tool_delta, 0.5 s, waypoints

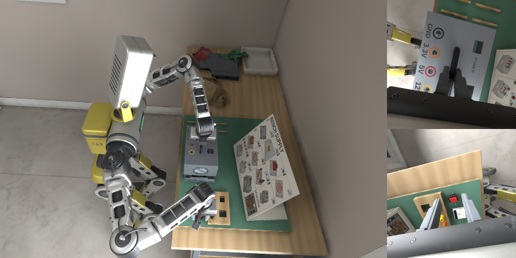R 81 1025 401, 0 100 0, -100 0 3, 42. L 90 975 751, 1 94 35, 100 0 -3, 11. Base. Camera 1988, 4 76 64, 100 -5 0

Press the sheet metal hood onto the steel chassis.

R500500500 L488500532500500500489 B500500500
